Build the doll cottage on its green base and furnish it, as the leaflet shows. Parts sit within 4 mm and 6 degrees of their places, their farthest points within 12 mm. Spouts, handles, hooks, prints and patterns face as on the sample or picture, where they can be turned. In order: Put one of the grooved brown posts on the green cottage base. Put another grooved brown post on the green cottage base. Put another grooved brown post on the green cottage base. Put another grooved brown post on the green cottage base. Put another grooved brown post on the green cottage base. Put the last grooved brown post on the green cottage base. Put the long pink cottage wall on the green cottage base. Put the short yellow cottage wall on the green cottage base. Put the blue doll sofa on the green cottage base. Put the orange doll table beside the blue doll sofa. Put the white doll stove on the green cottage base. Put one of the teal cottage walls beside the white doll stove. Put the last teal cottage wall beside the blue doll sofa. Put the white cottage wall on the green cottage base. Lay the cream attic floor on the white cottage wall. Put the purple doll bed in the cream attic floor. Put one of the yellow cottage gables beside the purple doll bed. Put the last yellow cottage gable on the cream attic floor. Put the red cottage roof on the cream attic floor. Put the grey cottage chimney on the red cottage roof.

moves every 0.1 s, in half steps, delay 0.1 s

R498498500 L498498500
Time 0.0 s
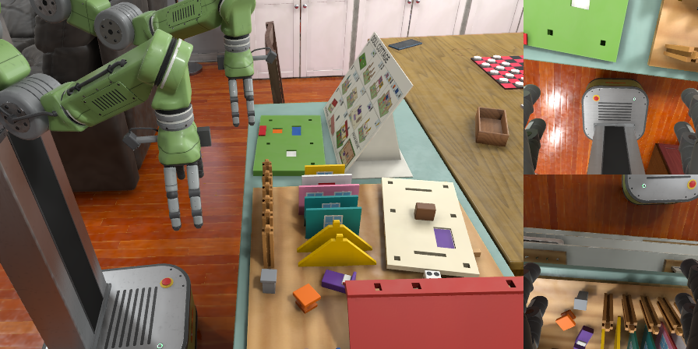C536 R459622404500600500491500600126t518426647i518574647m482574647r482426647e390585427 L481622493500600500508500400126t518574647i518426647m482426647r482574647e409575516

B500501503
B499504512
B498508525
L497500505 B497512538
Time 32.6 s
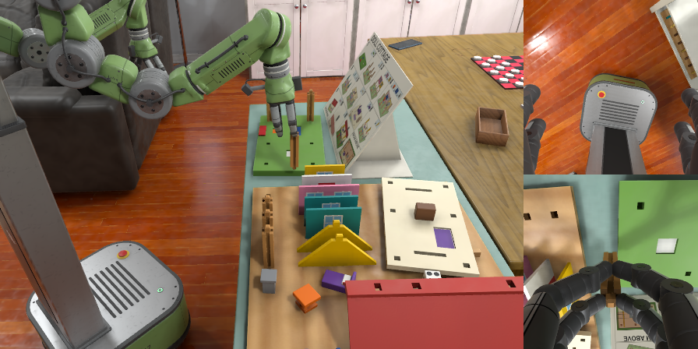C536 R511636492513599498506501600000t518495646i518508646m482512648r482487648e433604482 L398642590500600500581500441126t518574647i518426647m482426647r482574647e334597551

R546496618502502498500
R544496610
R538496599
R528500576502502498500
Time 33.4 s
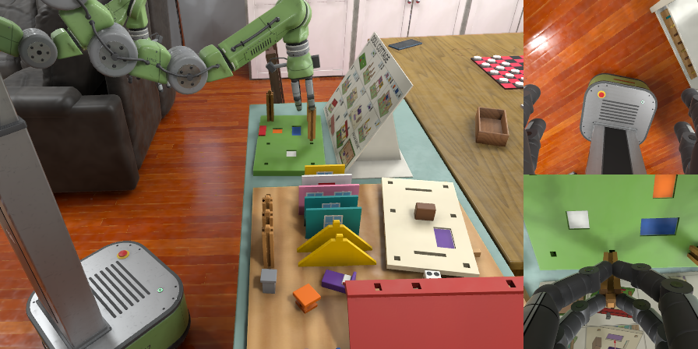C536 R524638524514599498508501600000t518495646i518508646m482512648r482488648e447598497 L398642590500600500581500441126t518574647i518426647m482426647r482574647e334597551

R498500500502500500500
hold
R498498498
hold
hold
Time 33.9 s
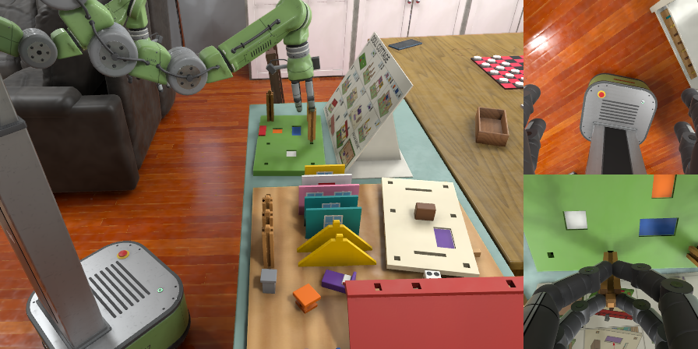C536 R524638524514599499508500600000t518495646i518508646m482512648r482488648e447598497 L398642590500600500581500441126t518574647i518426647m482426647r482574647e334597551

R498502500i500497499
R498504500
R498506500
R498506500
R498506500i500497498
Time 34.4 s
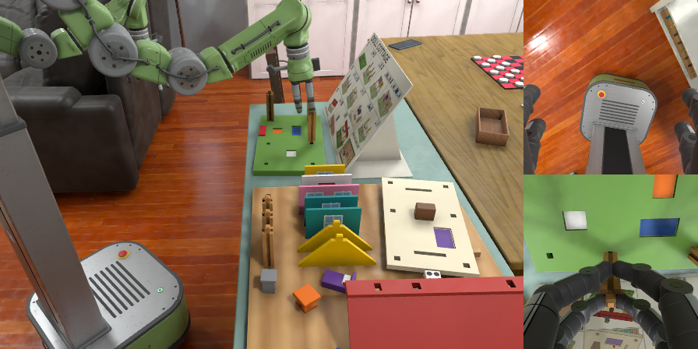C536 R524640524514599499508500600000t518495646i518508646m482512648r482488648e447599497 L398642590500600500581500441126t518574647i518426647m482426647r482574647e334597551

R498508498
R498512498
R496518499
R496522499
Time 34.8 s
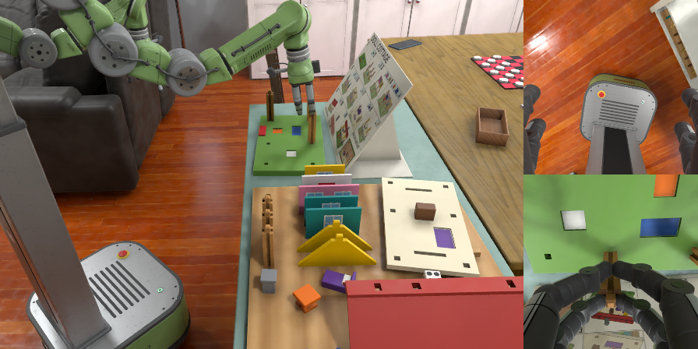C536 R524641524514599499508500600000t518496646i518509646m482512648r482487648e446600496 L398642590500600500581500441126t518574647i518426647m482426647r482574647e334597551

R494524499
R494524499
R495520497
R493518497
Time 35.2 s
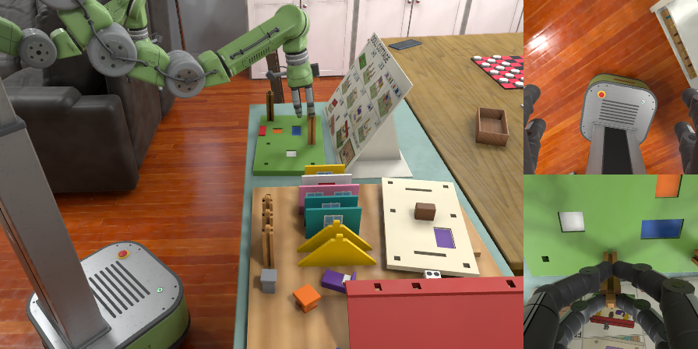C536 R524643524515599499508500600000t518496646i518509646m482512647r482487647e446600496 L398642590500600500581500441126t518574647i518426647m482426647r482574647e334597551

hold
hold
R496508499t500501499i500498499m500494497r500506497
R498500498t500495499i500502500m500498498r500502498
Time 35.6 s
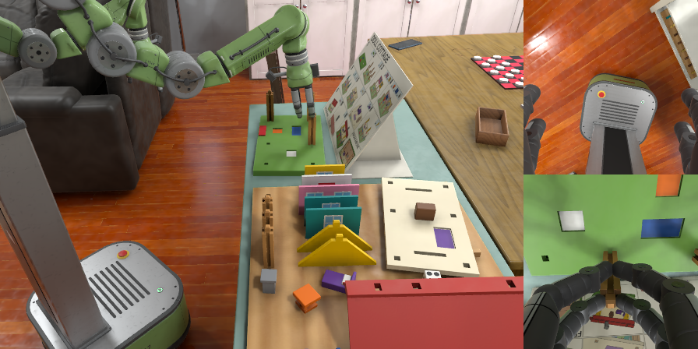C536 R524643524515599499508500600000t518496646i518509646m482512647r482487647e445600496 L398642590500600500581500441126t518574647i518426647m482426647r482574647e334597551

R498498498t500489500i500508501m500503499r500497499
Rt500488501i500509501m500505500r500496500
Rm500506500r500496500
Rm500504500
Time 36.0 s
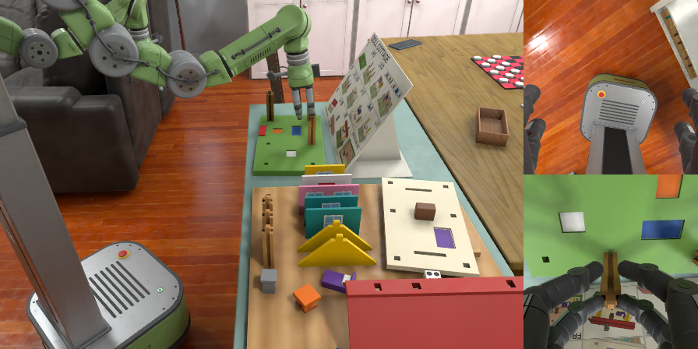C536 R524643524514599499508500600017t518484647i518517647m482516647r482484646e446600496 L399642590500600500581500441126t518574647i518426647m482426647r482574647e334597551

Ri500501500m500501500r500499500
hold
R500494500t500496500i500504500m500505500r500495500
R500486500m500505500
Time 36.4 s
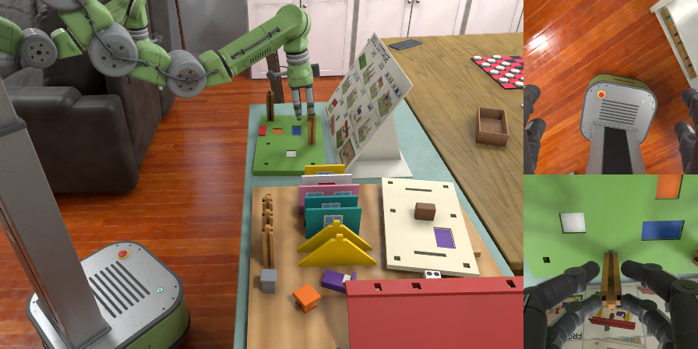C536 R524643524514599499508500600020t518482647i518518647m482518646r482482646e446600496 L398642590500600500581500441126t518574647i518426647m482426647r482574647e334597551

R498474498
R495464495
R491468481t500499500
R483482464
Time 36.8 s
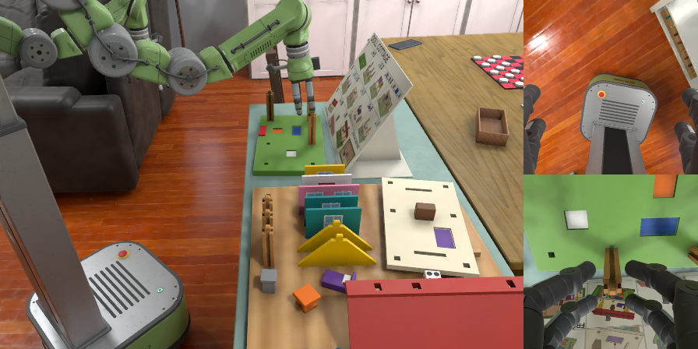C536 R523637522514599499508500600027t518479647i518522647m482522647r482478646e446598496 L398642590500600500581500441126t518574647i518426647m482426647r482574647e334597551

R476494437500498500500
R468498410
R458500392500498500500
R454500380
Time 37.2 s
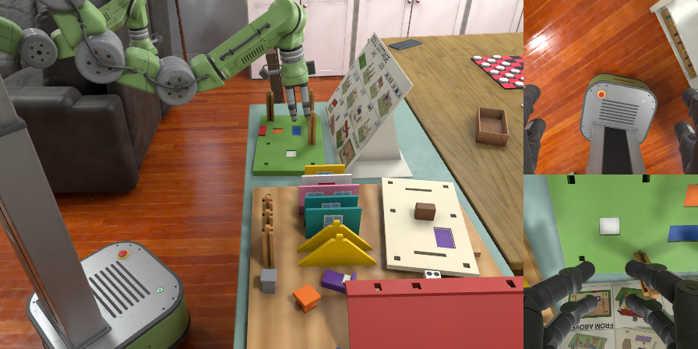C536 R517636504515599500507499600027t518478647i518522647m482522647r482478646e438603487 L398642590500600500581500441126t518574647i518426647m482426647r482574647e334597551

R453498374498498502500
R453498374498498502500
R453500374498498500500
R453500374498498500500
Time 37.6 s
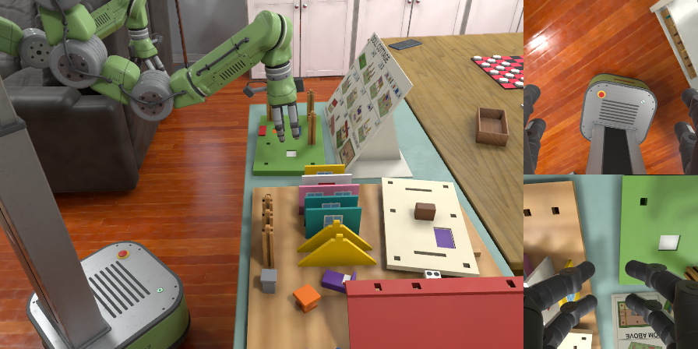C536 R507636477514599500505499600027t518478647i518522647m482522647r482478646e428606477 L398642590500600500581500441126t518574647i518426647m482426647r482574647e334597551

R453500374
R453500374498498502500
R453500374498496500500
R453500376
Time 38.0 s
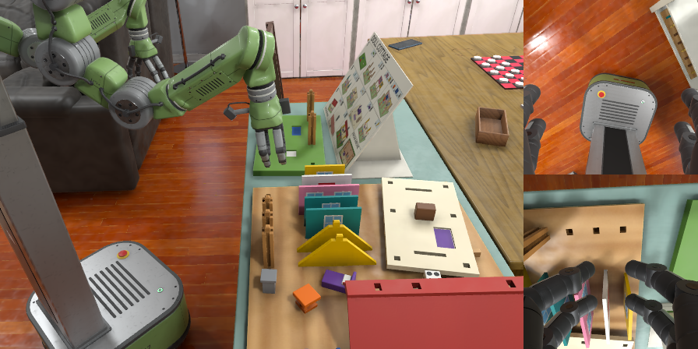C536 R497636450514599500503499600027t518478647i518522647m482522647r482478646e421606469 L398642590500600500581500441126t518574647i518426647m482426647r482574647e334597551

R458500390
R465500409498498500500
R476508435
R485520462e495496493 Le500502500
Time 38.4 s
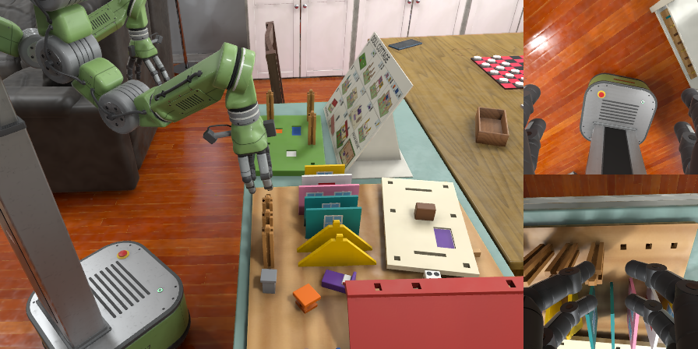C536 R490637430515599501502499600027t518478647i518522647m482522647r482478646e419605464 L398642590500600500581500441126t518574647i518426647m482426647r482574647e334597551

R493524481
R495520495
R498512500
R498504500
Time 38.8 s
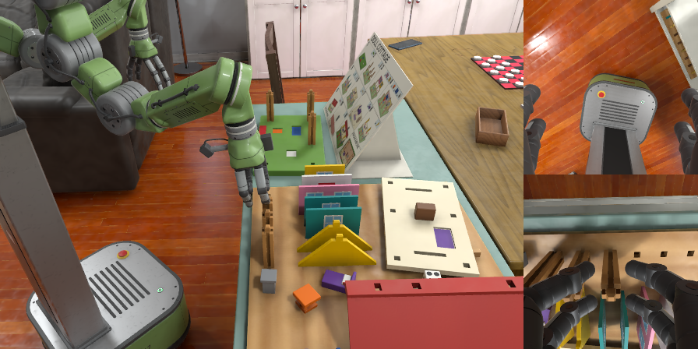C536 R489642428514599500502500600027t518478647i518522647m482522647r482478646e418606464 L398642590500600500581500441126t518574647i518426647m482426647r482574647e334597551

hold
hold
hold
R498502500t500506500i500495500m500495500r500505500
R498508500
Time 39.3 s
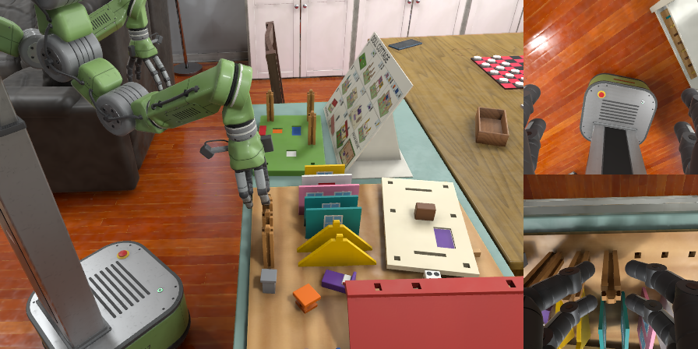C536 R489642428514599500502500600025t518479647i518521647m482521647r482479646e418606464 L398642590500600500581500441126t518574647i518426647m482426647r482574647e334597551

R498506500t500506500i500495500m500495500
R498504500t500506500i500495500m500495500r500505500
Rt500506500i500495500m500495500r500505500
Rt500506500i500495500m500495500
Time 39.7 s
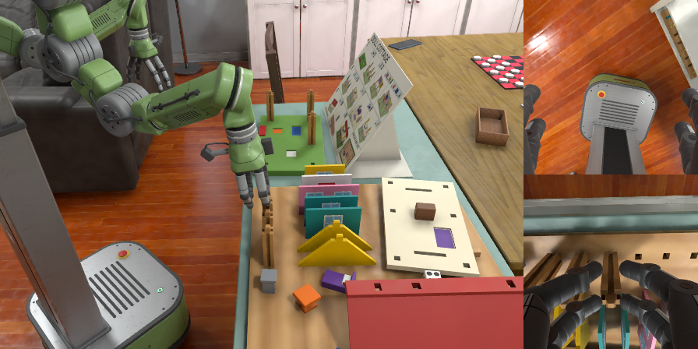C536 R489644428514599500502500600011t518488647i518515647m482515647r482485646e418607464 L398642590500600500581500441126t518574647i518426647m482426647r482574647e334597551

Rt500506500i500494500m500495500r500505500
Rt500506500i500494500m500495500r500505500
Rt500505500i500494500m500498500r500502500
Ri500494500m500500499r500500499
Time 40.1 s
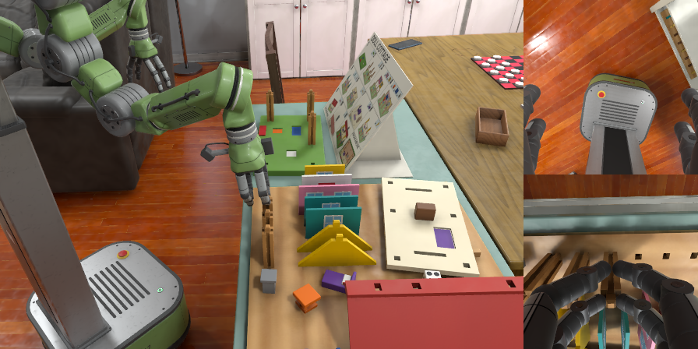C536 R489644428514599500502500600000t518494647i518509647m482512647r482488647e418607464 L398642590500600500581500441126t518574647i518426647m482426647r482574647e334597551

Rt500503498i500495497m500493497r500507497
hold
R498496500r500507498
R498490500i500496498
R498482500
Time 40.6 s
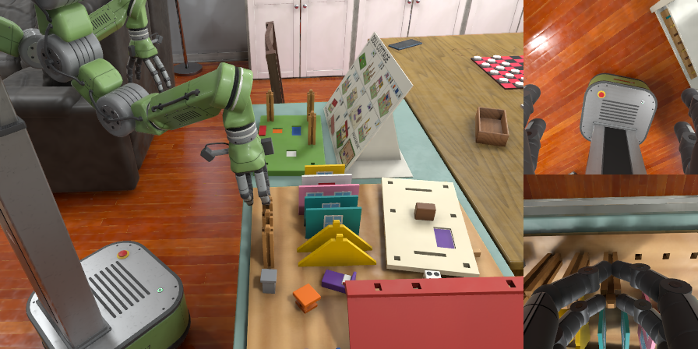C536 R489643428514599500502500600000t518495646i518508646m482512647r482487647e418607464 L398642590500600500581500441126t518574647i518426647m482426647r482574647e334597551

R498470500
R499462504
R503470518
R508484533
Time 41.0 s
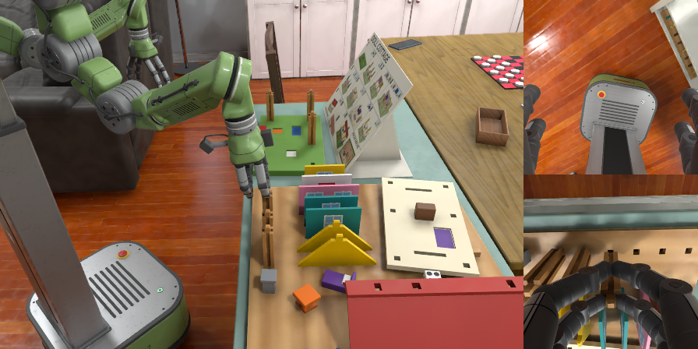C536 R490637429514599500502500600000t518495646i518508646m482512647r482487647e419604464 L398642590500600500581500441126t518574647i518426647m482426647r482574647e334597551

R515494560500502502500
R520498586
R521498606500502500500
R521498616
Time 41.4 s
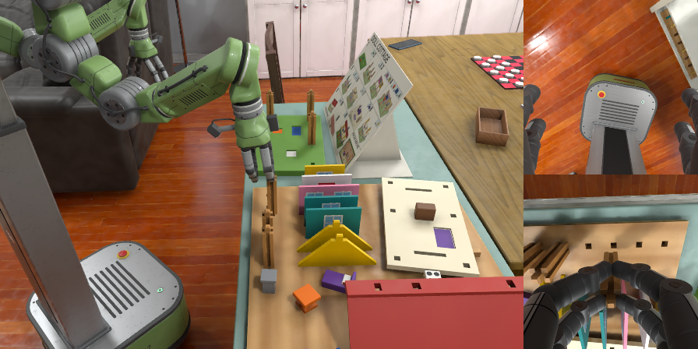C536 R494636444513599499503500600000t518495646i518508646m482512647r482487647e419605469 L398642590500600500581500441126t518574647i518426647m482426647r482574647e334597551

R518498623
R512498624502502500500
R506498625
R502498624502502500500
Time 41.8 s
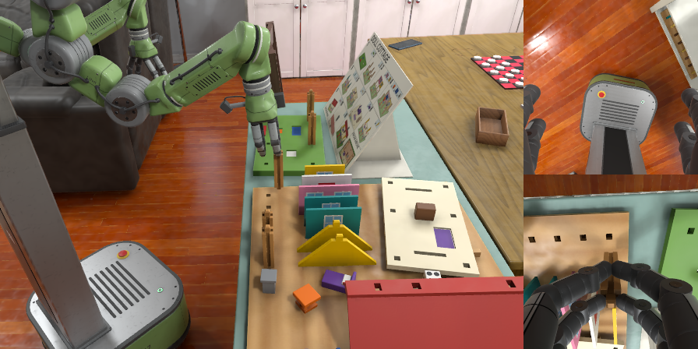C536 R498636471513599498504501600000t518495646i518508646m482512647r482487647e419606476 L398642590500600500581500441126t518574647i518426647m482426647r482574647e334597551

R498496622
R492498623502502500500
R486498624502504500500
R482498623
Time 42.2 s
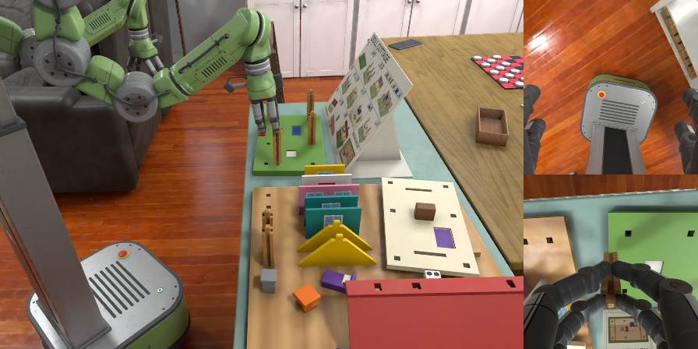C536 R497636498513599498506501600000t518495646i518508646m482512647r482487647e421607483 L398642590500600500581500441126t518574647i518426647m482426647r482574647e334597551

R478498614
R477498598502502500500i500496499
R481500575
R487504549
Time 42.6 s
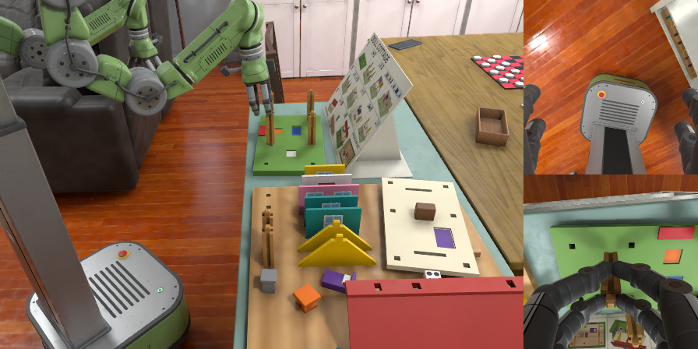C536 R493636521514599498508501600000t518495646i518508646m482512647r482487647e422607490 L398642590500600500581500441126t518574647i518426647m482426647r482574647e334597551

R492508526i500496498
R496510509
R498508500
Rt500502499
